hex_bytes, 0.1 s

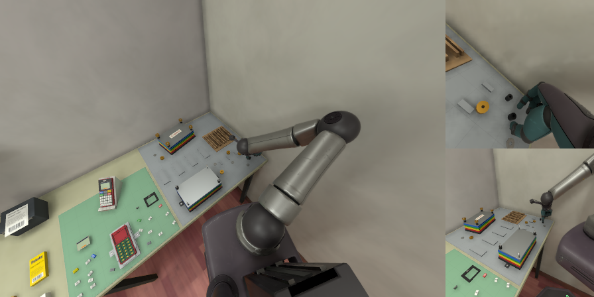R 168 750 516, 0 100 0, 68 0 73, 16, tips 15 25 124, 15 69 125, 7 43 74, -10 40 66, -22 40 59. Base. Camera 1638, 0 80 61, 100 0 0

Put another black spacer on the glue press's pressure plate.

7F780983B800800800D47800800800800800800800800800800800800800800800800800800
